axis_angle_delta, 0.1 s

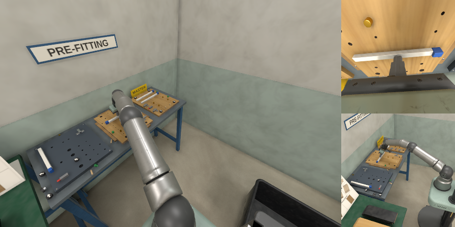R 802 -262 26, 40 1 -92, -1 100 1, 0. Base. Camera -13 83 673, 49 -60 -63, -78 -63 0

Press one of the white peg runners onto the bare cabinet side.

position: -1.8 2.2 1.2; rotation: -0.26 0.68 0.69 2.2
base: 0.0 0.0 0.0
